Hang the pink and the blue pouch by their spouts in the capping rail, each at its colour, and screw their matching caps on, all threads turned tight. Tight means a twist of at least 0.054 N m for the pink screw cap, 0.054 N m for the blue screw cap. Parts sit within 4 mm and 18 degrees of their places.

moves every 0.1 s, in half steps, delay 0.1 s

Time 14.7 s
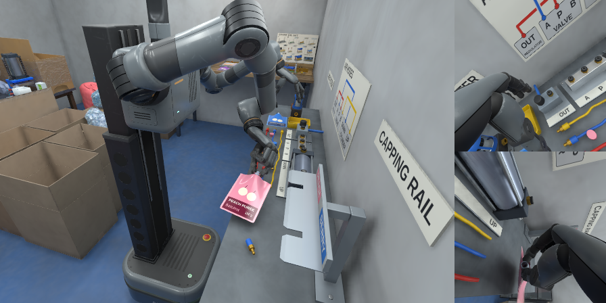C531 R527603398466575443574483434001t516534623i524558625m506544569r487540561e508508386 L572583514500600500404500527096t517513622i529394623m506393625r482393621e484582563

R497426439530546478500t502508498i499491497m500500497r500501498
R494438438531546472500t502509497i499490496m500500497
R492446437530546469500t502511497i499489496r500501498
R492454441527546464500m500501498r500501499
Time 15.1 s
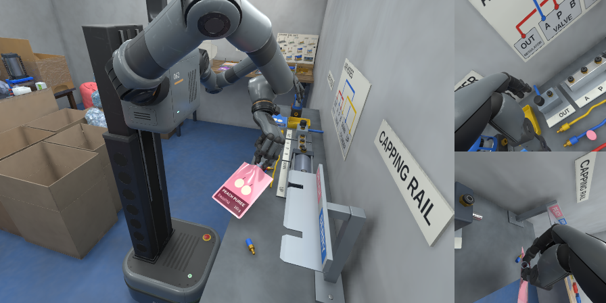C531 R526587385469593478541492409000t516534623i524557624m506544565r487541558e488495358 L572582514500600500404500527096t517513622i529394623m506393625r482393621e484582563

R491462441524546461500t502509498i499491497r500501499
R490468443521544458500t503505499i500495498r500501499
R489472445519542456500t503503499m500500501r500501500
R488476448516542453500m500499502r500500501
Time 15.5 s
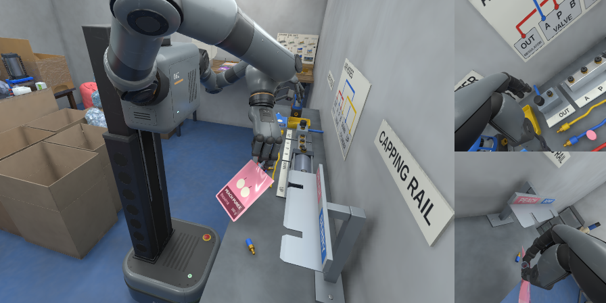C531 R525580375493600499511500401001t516534623i524558625m506545564r487542557e472495346 L572582514500600500404500527096t517513622i529394623m506393625r482393621e484582563

R488480450510542453500t501504499i499495499r500500502
R491484453506542452500t501505499i500496499m500499502
R492490456503542449500t501506499m500500501
R495494461499542448500t501507498i499494498
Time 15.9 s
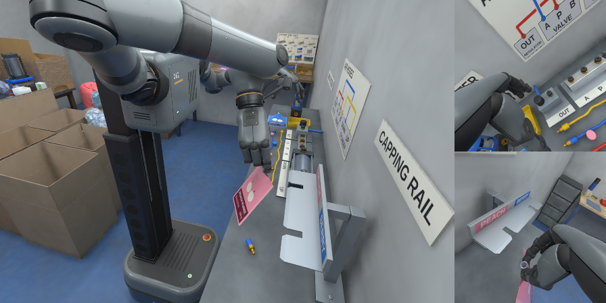C531 R524576364530595503481510402001t517533623i524558625m506544566r487542559e453500335 L572582514500600500404500527096t517513622i529394623m506393625r482393621e484582563

R498496464496540449500t501508498i499493498m500501499r500500499
R503500468493534454500t501509498i499491497m500501498
R507504475491530462500t502505499i500495498
R510506482494520471500t502504499m500499500
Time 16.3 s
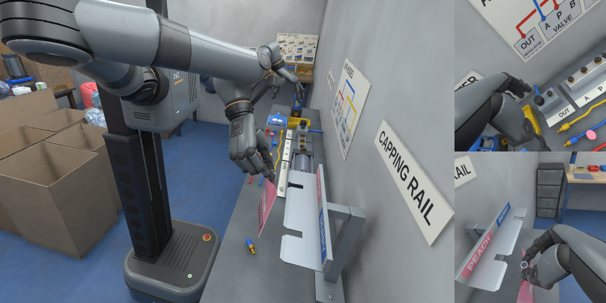C531 R525575356561578488460518410000t516534623i524558625m506545565r487542558e445504332 L572582514500600500404500527096t517513622i529394623m506393625r482393621e484582563

R512506487496508480500m500499501r500500501
R508504494m500499502
R502502499499502498500
hold
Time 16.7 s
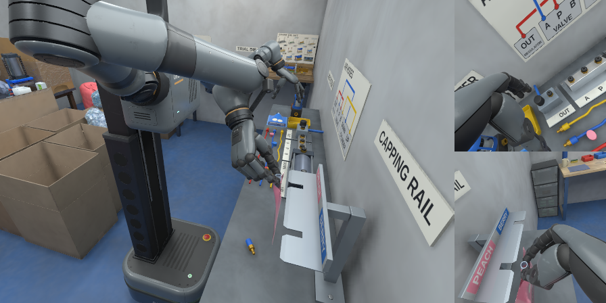C531 R527576354569570481456520412001t517534623i524558625m506544566r487542559e448504332 L572582514500600500404500527096t517513622i529394623m506393625r482393621e484582563

hold
R500498500
R503498497
R506498495501502502500
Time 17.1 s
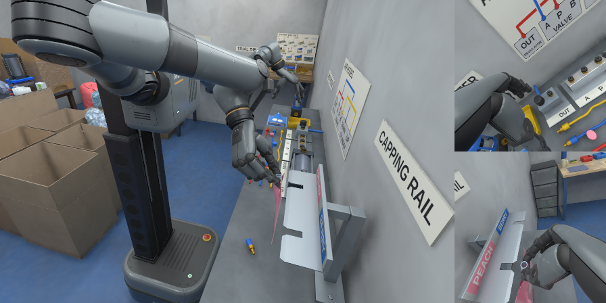C531 R527576354569570481456520413001t517534623i524558625m506544566r487542559e448504332 L572582514500600500404500527096t517513622i529394623m506393625r482393621e484582563

R507500496503502503500
R507500496503502503500
R507500496503502503500
R507498496503502503500
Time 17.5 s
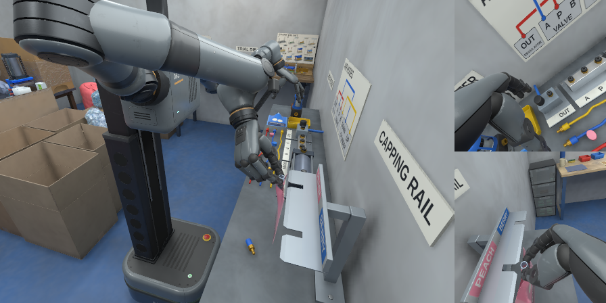C531 R529576353567571481454521414001t517534623i524558625m506544566r487542559e449504332 L572582514500600500404500527096t517513622i529394623m506393625r482393621e484582563

R507500496501502502500
R509500497
R509500497
R509502497
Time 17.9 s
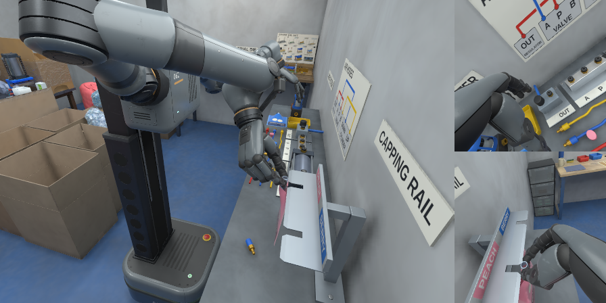C531 R531576352566573481453521415001t517534623i524558625m506544566r487542559e450504333 L572582514500600500404500527096t517513622i529394623m506393625r482393621e484582563

R507502496
R509502498
R509502498
R511502497
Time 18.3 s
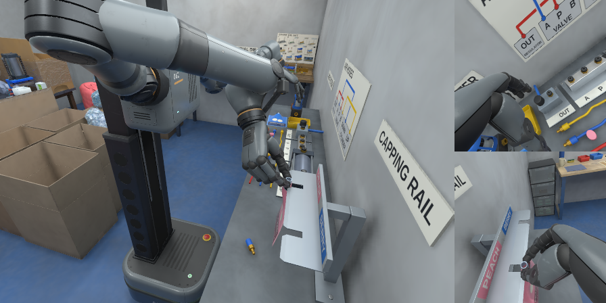C531 R533576351566572481453521415001t517534623i524558625m506544566r487542559e452504333 L572582514500600500404500527096t517513622i529394623m506393625r482393621e484582563

R500500500t502505499
R496502499t502506498
Rm500501499
hold
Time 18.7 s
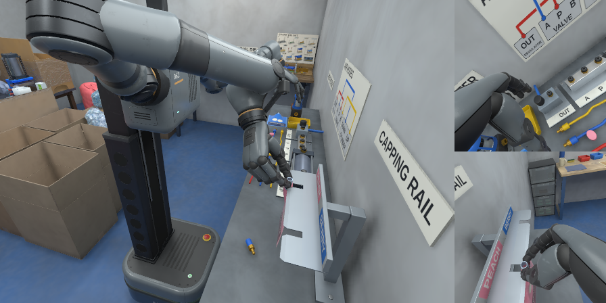C531 R533576351566572481453521414001t517534623i524558625m506544566r487542559e452504333 L572582514500600500404500527096t517513622i529394623m506393625r482393621e484582563

Rr500500499
hold
hold
R496502501
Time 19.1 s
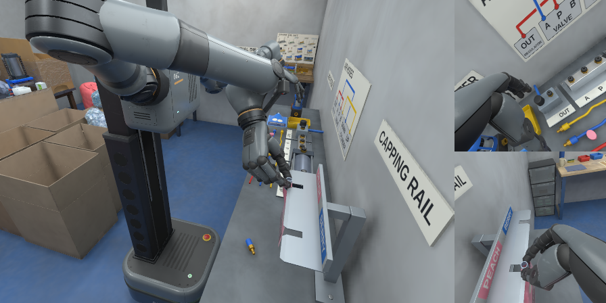C531 R533576351566572481453521414001t517534623i524558625m506545565r487542558e452504333 L572582514500600500404500527096t517513622i529394623m506393625r482393621e484582563

R491502503
R486498504t501507498i499494498m500500499
R489494503r500500499
R493494502t501504499i500496499
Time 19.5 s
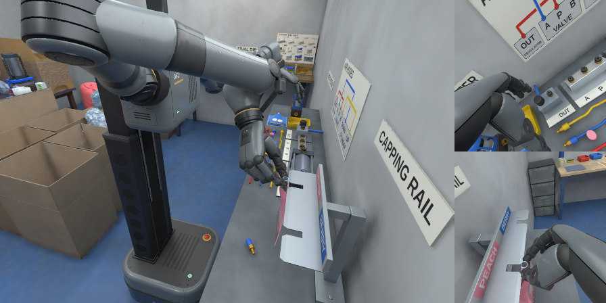C531 R530576352566572481453521414001t516534623i524558625m506545565r487542558e450504332 L572582514500600500404500527096t517513622i529394623m506393625r482393621e484582563

R498494499m500500501r500500501
R504496499
R509500497
R511500497
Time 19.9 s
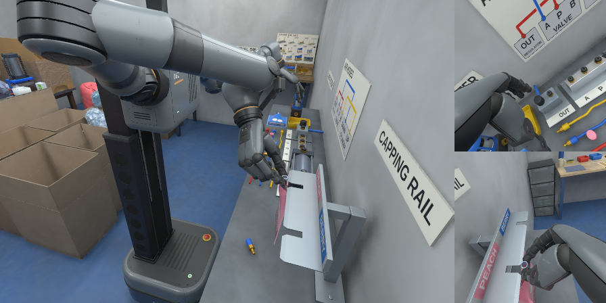C531 R531575352566572481453521415001t516534623i525558625m506545566r487542558e450504332 L572582514500600500404500527096t517513622i529394623m506393625r482393621e484582563

R511500497
R511500497
R509500497
R507504498
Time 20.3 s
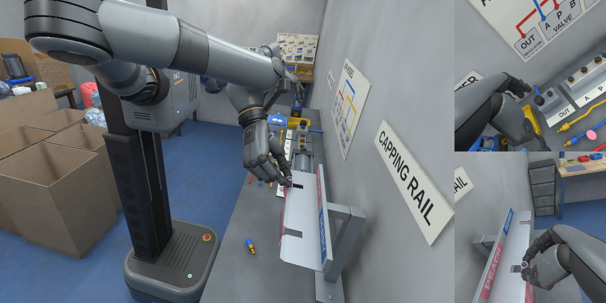C531 R533575351566573481453521415001t516534623i524558625m506545566r487542558e452504333 L572582514500600500404500527096t517513622i529394623m506393625r482393621e484582563

R502508499
R500510500
R498510499
R496512501t502506499i500494498m500499501
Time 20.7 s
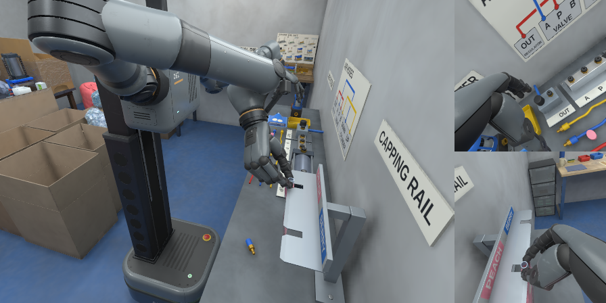C531 R534576351567572481453521414001t517534623i524558625m506545566r487542558e453504333 L572582514500600500404500527096t517513622i529394623m506393625r482393621e484582563

Rt502507498i500493498m500499500
R495512503t501509498i499493498m500500499r500500499
R495510503t501510497i499492497m500501498
R496510501t501511497i499491497m500501498r500500498
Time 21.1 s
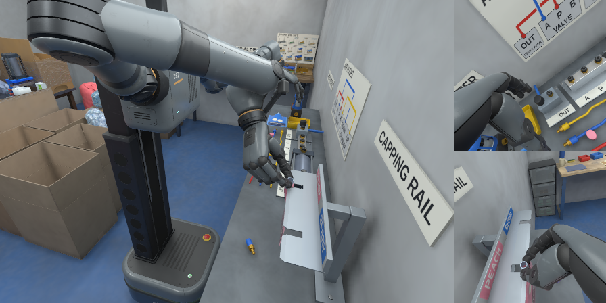C531 R533576351567572480453521414001t517533623i524557625m506544565r487542558e453504333 L572582514500600500404500527096t517513622i529394623m506393625r482393621e484582563

hold
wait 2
R498506499
R500502500
R504502499
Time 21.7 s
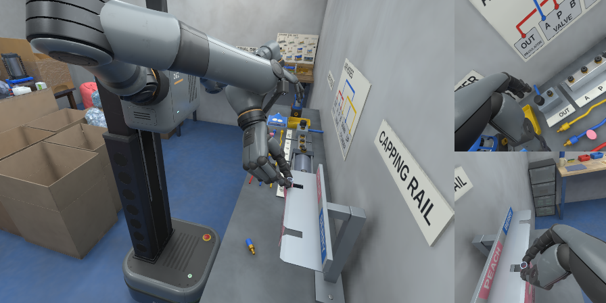C531 R533576351567572481453521414001t517533623i524556625m506545564r486542556e452504333 L572582514500600500404500527096t517513622i529394623m506393625r482393621e484582563

R509502498
R511502497
R514502496
R514502496
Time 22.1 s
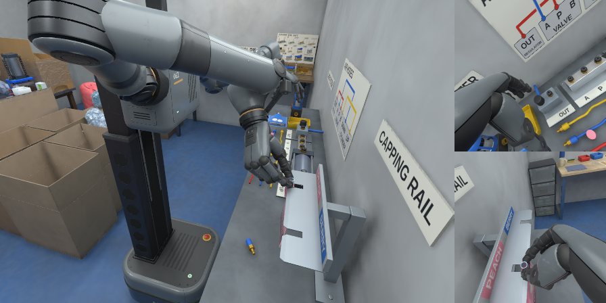C531 R534576351566572481453521415000t516534623i524557625m506545564r486542556e453504333 L572582514500600500404500527096t517513622i529394623m506393625r482393621e484582563

R512504495
R509504497
R509504497
R512504495
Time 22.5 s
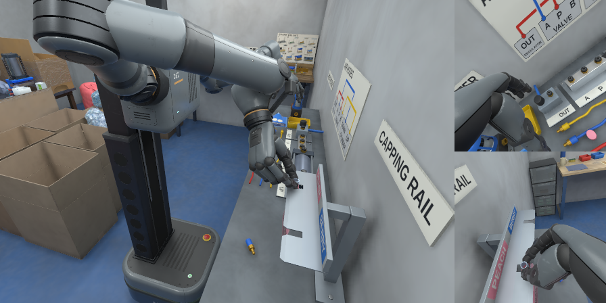C531 R536576350566572481453521415000t516534623i524557625m506545564r486542556e454504333 L572582514500600500404500527096t517513622i529394623m506393625r482393621e484582563

R512504495
hold
hold
R502504499
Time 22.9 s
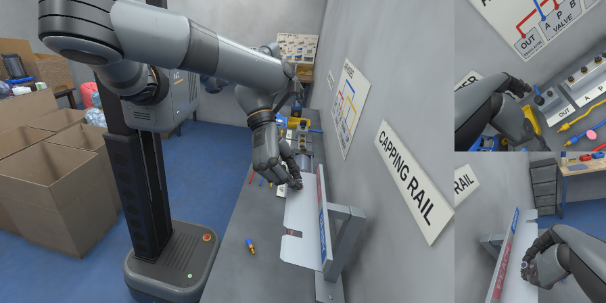C531 R538576350567572481453521415000t516534623i524557625m506545564r486542556e455504333 L572582514500600500404500527096t517513622i529394623m506393625r482393621e484582563

hold
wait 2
Le509528478
Le521556452
L502498499e529564438
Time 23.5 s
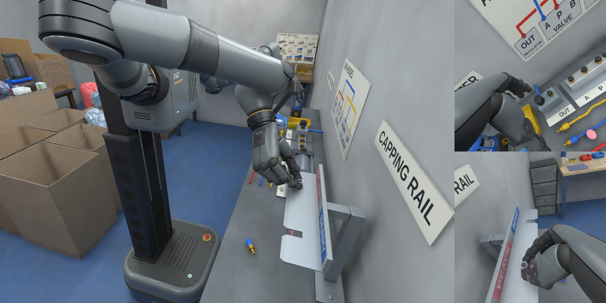C531 R538576350567572481453521415000t516534623i524557625m506545564r486542556e456504334 L572582514500600500404500527096t517513622i529394623m506393625r482393621e485584561

Le528560433
Le529554429
L502500501e529548425
L502498501501500498500e529542423
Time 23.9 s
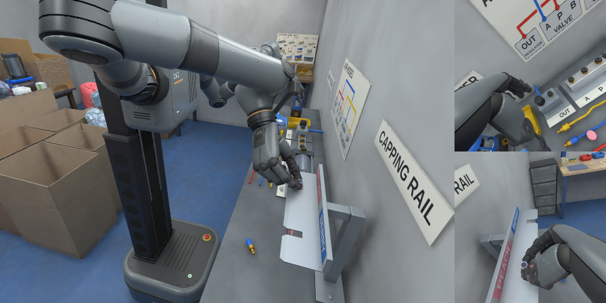C531 R538576350567572481453521415000t516534623i524557625m506545564r486542556e456504334 L572582514500600500404500527096t517513622i529394623m506393625r482393621e492600542

Le530534421
L501500498502500501500e525524437
Le514508469
hold
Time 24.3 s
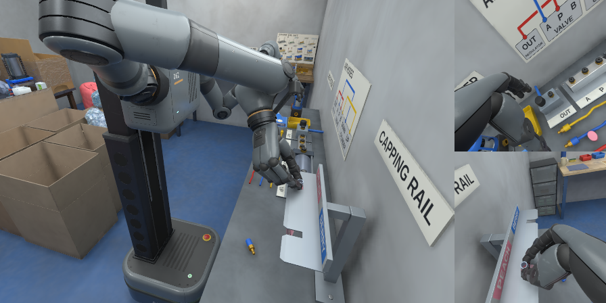C531 R538576350567572481453521415000t516534623i524557625m506545564r486542556e455504334 L572582514500600500404500527096t517513622i529394623m506393625r482393621e497605531

hold
hold
hold
R501502498t501505499i500495499
Rt500499500i500501500
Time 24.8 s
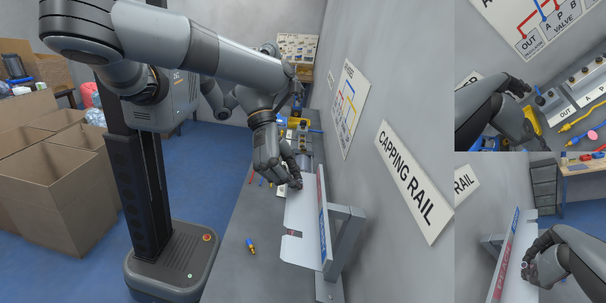C531 R538576350567572481453521415000t516534623i524557625m506545564r486542556e455504334 L572582514500600500404500527096t517513622i529394623m506393625r482393621e497605530

hold
R501500498t500498500i500502500
R500496500t500498500i500503500
R500488500t500497500i500504500
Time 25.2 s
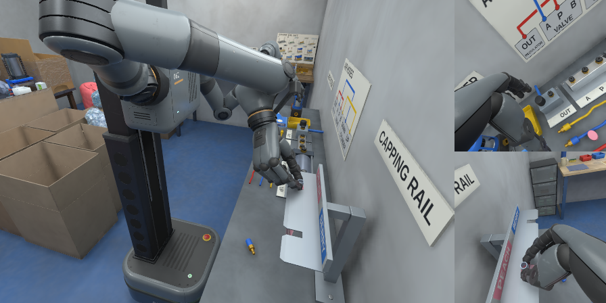C531 R538576350566572481453521414003t516532623i524558625m506545564r486542556e455504334 L572582514500600500404500527096t517513622i529394623m506393625r482393621e497605530

R498476501t501494500i501508500m500499504r500499504
R489464503t501495500m500498507r500498506
R467460511i500504500m500498508r500498508
R447462516t500499500m500500506e450500493
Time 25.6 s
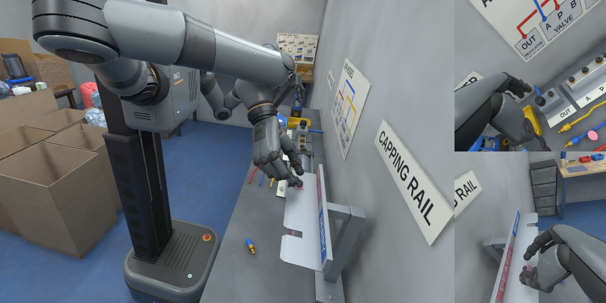C531 R537571350566573481453521414011t517527623i525566625m506544567r487541560e453503333 L572583514500600500404500527096t517513622i529394623m506393625r482393621e497605530

R443478516m500501504r500500504e452504494
R450494514
R472502508
Rm500500501r500500501
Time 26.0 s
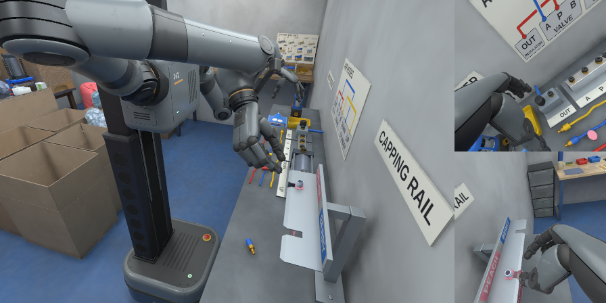C531 R525566353567572481453521414013t517526623i525567625m506544574r487540566e442505332 L571582514500600500404500527096t517513622i529394623m506393625r482393621e497605530

hold
hold
B500500499
B500500489
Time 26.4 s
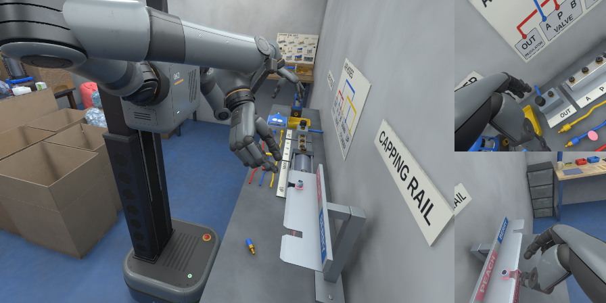C531 R525566354566572481453521414013t517526623i525567625m506544575r487540567e442505332 L572582514500600500404500527096t517513622i529394623m506393625r482393621e497605530

B500500471
R499500498 L501500498 B500500455
L500498494 B500500452
B500500463
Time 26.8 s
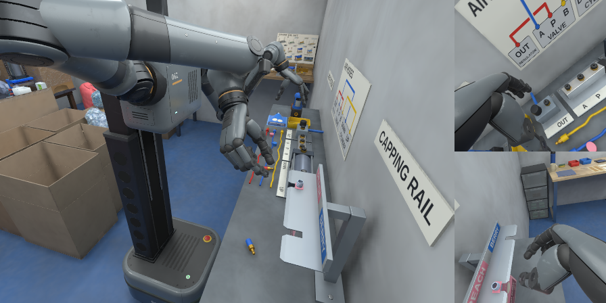C531 R518566348565573476447521418013t517526623i525567625m506544575r487540567e434505332 L576583505500600500406500534096t517513622i529394623m506393625r482393621e502605525

B500500482
R503498505 L502502507
hold
hold
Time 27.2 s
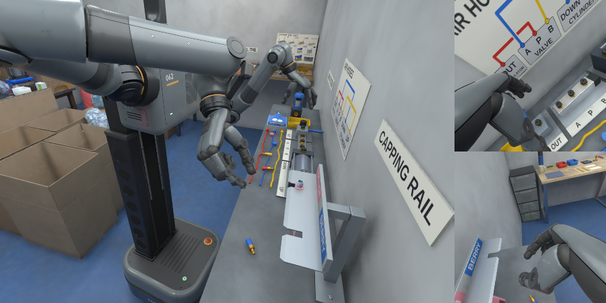C531 R510566342563572472441521422013t517526623i525567625m506544575r487540567e425505332 L579582494500600500409500541096t517513622i529394623m506393625r482393621e507605520

hold
hold
hold
L499500502
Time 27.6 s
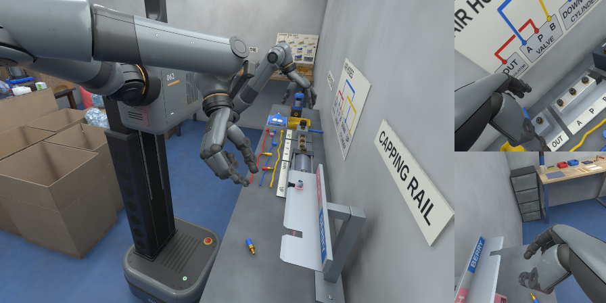C531 R510566342563572472441521422013t517526623i525567625m506544575r487540567e425505332 L579582495500600500408500540096t517513622i529394623m506393625r482393621e507605521

hold
hold
hold
Lm500505500r500501500
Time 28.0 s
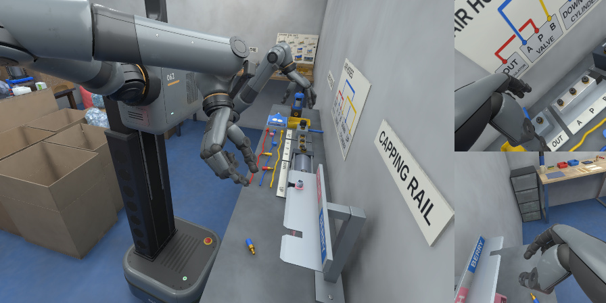C531 R511566342563572472441521422013t517526623i525567625m506544575r487540567e425505332 L579582495500600500408500540096t517513622i529394623m506393625r482393621e507605521

Lm500529496r502518501
Lm500553478r504547491
Li500501500m500553461r505562462
Lm500532456r503546447
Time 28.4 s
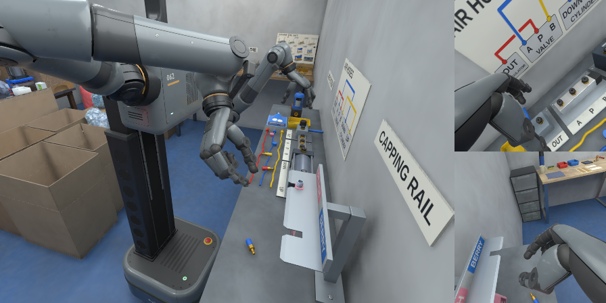C531 R510566342563572472441521422013t517526623i525567625m506544575r487540567e425505332 L579582495500600500408500540087t517513622i529394623m506424619r484414621e507605521

Lm500512471
hold
Lr500500494
L499500502t500498501i499506502
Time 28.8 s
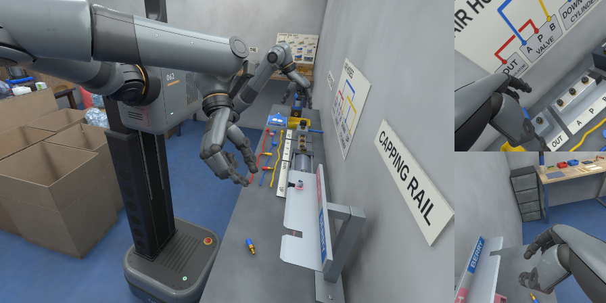C531 R510566342563572472441521422013t517526623i525567625m506544575r487540567e425505332 L579582495500600500408500540071t517513622i529395624m506456576r487460569e507605521

R499500496501494504500 L498504514495496503500t500493502i499513502e494498513
R497498491503486509500 L497508532489490507500t500489502i499516501e483496530
R489496480504474514500 L492516560484484512500t500490501e468492551
R482498470505464518500 L491522585481482513500t500488500i499509499e451486567
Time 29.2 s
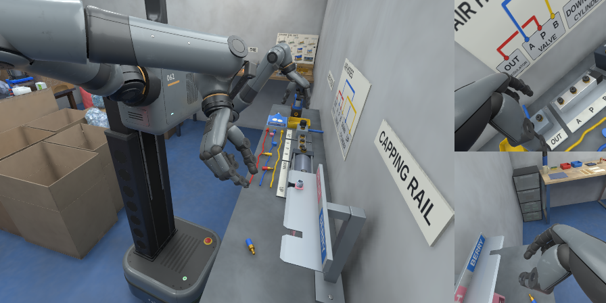C531 R510566341561576478446520418013t517526623i525567625m506544575r487540567e418509332 L578584499496600495407498536055t517504624i527410625m506456575r487460567e503605527

R477498460504460520500 L489524601480482513500t500490500i499511500e440480574
R476498453504456522500 L491526608478480512500t500489500i499512500e436474575
R475498451501454523500 L495528609480482513500t500489500i499512500e437468571
R476498449499454523500 L498528610480482511500t500490500i499512500e443464564
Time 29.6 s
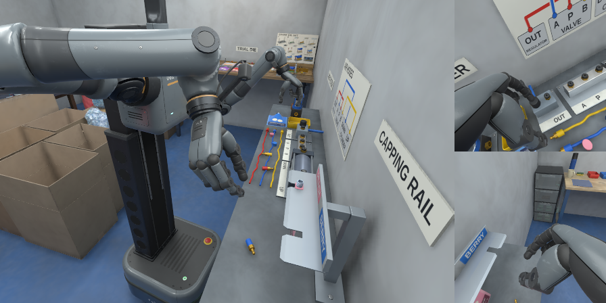C531 R506566334554584496467517407013t517526623i525567625m506544575r487540567e404519333 L576588518489597480403494524038t517493624i526421625m506456575r487460567e493601539

R474500446498452522500 L500528613481482509500t500491500i500505500e460474542
R472500446495450524500 L500530611481482509500t500492500i500505500e482488518
R472498446491450522500 L503530609481484507500t500492500i500503500
R473500444489448522500 L507534611481484507500t500499499i500504499
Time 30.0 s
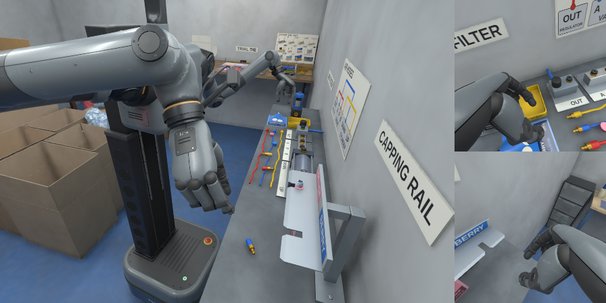C531 R499566321535593512504511401013t517526623i525567625m506544575r487540567e391531339 L576595544485591462401489511020t517481624i525431625m506456575r487460567e485595549

R473500444489448522500 L508538607482482505500t500491498i499512497m500500498r500499498
R470500445487446521500e486514511 L509544603482482505500t500496500i500500501m500500499r500499500
R469500445484444520500e486516511 L511550589486484504500t500494499i500503499r500500499
R469500445480444519500e489514507 L511554568489486503500t500502501i501494501m500500501r500500501
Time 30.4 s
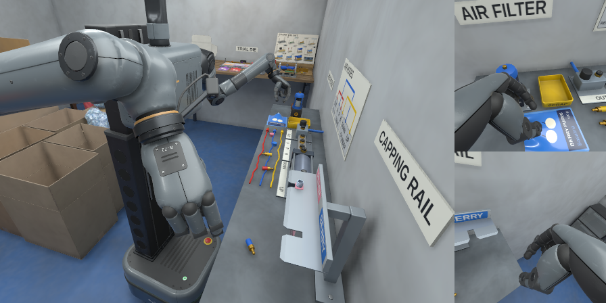C531 R492566309515598514541506409013t517526623i525567625m506544575r487540567e387534342 L578604566487584447401486501011t517474623i525437624m506456574r487459566e489592551

R473500450481450515500e489514507 L509548538496490501500t499500500
R478500462482456511500e491506508 L507538512500492500500
R483500472487466509500e492498506 L502522501
R489500482490478505500e494492505
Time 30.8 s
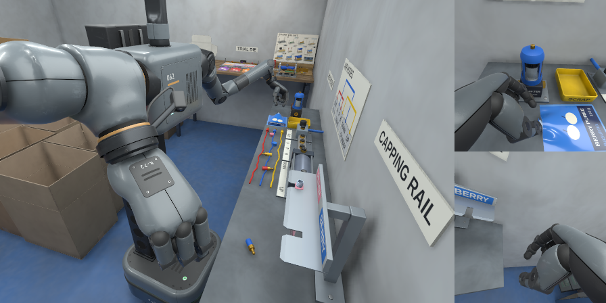C531 R486566300502600504567501426013t517526623i525567625m506544575r487540567e386536343 L579612573490581443401485495013t516474623i525434625m506456575r487459567e490592551

Re497494503 Lt501500500
hold
R500500500500500500500
hold
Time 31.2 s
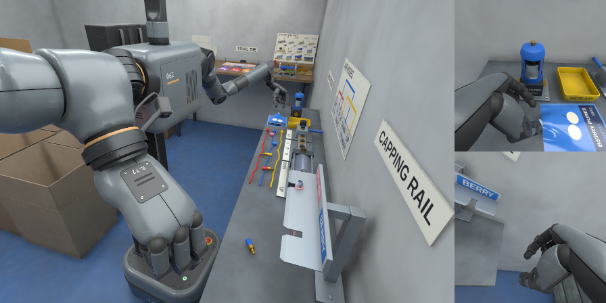C531 R485566298500600500574500433013t517526623i525567625m506544575r487540567e385535344 L579613573491582443401485495013t517474623i525433625m506456575r487459567e490592550

hold
hold
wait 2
R501500502
hold
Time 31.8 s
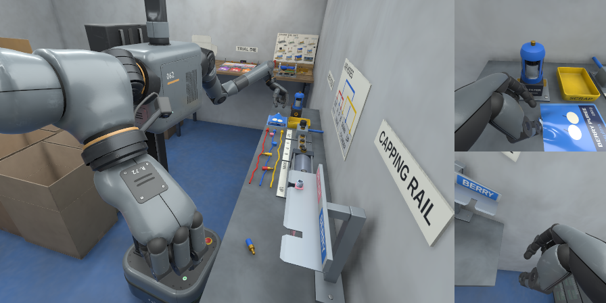C531 R485566298500600500574500433013t517526623i525567625m506544575r487540567e385535344 L579613573491582443401485495013t517474623i525433625m506456575r487459567e490592550

hold
hold
L501508498
L499516498
L497524497
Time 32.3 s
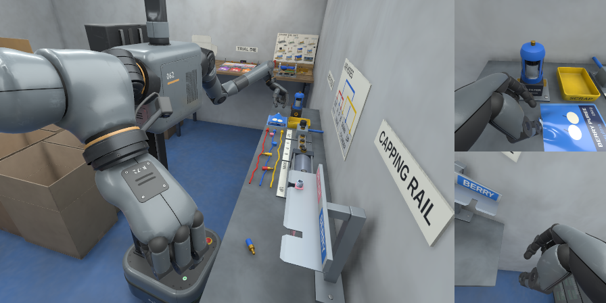C531 R485566298500600500574500433013t517526623i525567625m506544575r487540567e385535344 L579614573491582443401485495013t517474623i525433625m506456575r487459567e490592550

L496528499
L498532499
L498530499
L500524500
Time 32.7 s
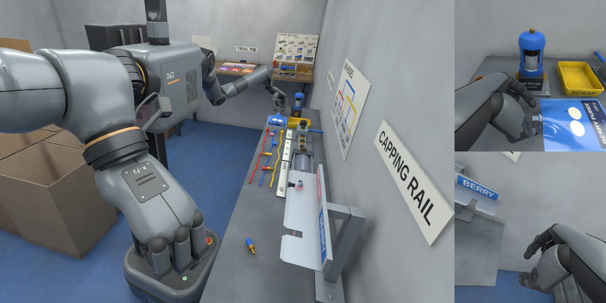C531 R485566298500600500574500433013t517526623i525567625m506544575r487540567e385535344 L579620573491582443401485495013t517474623i525433625m506456575r487459567e489593549

L500518500
L500512500
L500508500
hold
